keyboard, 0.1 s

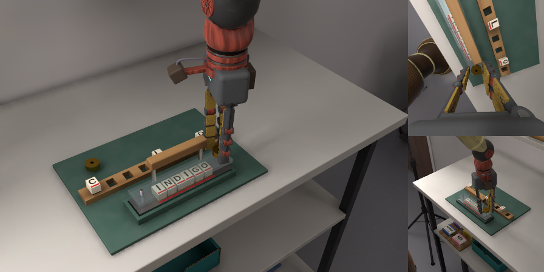R 46 521 603, 0 100 0, -27 0 96, 33. Camera 597, 2 64 77, 100 -3 0

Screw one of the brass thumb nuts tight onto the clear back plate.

> q5 x10
